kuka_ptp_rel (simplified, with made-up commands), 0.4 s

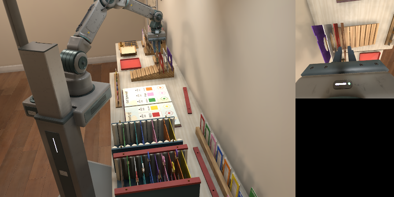R joints 6 49 -30 77 25 61 113, 621 -245 182, 0 0 -100, -46 89 0, 18. Torso joints 589. Base. Camera -982 -807 847, 79 32 -52, 34 -94 -5

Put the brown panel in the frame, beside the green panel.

PTP_REL {A1 -0.05, A2 0.15, A3 0.04, A4 -0.18, A5 0.01, A6 0.03, A7 0.14}
